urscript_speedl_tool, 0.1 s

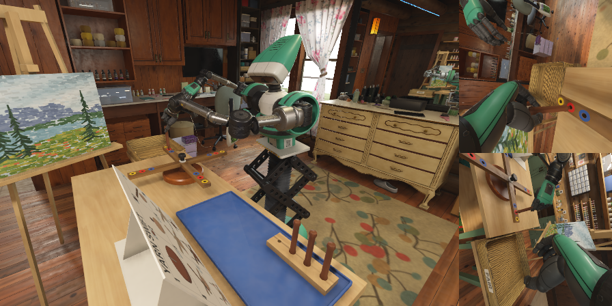R -266 258 1406, -47 87 18, -38 -1 -93, 53, tips 15 13 124, 21 80 126, 4 81 125, -12 81 122, -27 83 109. L -333 345 1135, -52 85 -2, 6 1 -100, 4, tips 15 -34 124, 16 -61 125, 7 -45 62, -10 -43 56, -22 -42 51. Base. Camera 536, 0 39 92, 100 -1 0

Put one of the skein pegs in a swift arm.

speedl(in_tool([0.000, 0.000, 0.000, 0.00, 0.00, 0.00]), a=5) # right
rq_move(115) # right
set_thumb([0.000, 0.000, 0.000]) # right
set_index([0.000, 0.000, 0.000]) # right
set_middle([0.000, 0.000, 0.000]) # right
set_ring([0.000, 0.000, 0.000]) # right
set_little([0.000, 0.000, 0.000]) # right
speedl(in_tool([0.007, 0.000, 0.021, 0.00, 0.00, 0.00]), a=5) # left
rq_move(255) # left
set_thumb([0.000, 0.000, 0.000]) # left
set_index([0.000, 0.000, 0.000]) # left
set_middle([0.000, 0.000, 0.000]) # left
set_ring([0.000, 0.000, 0.000]) # left
set_little([0.000, 0.000, 0.000]) # left
set_base([0.000, 0.000, 0.00])
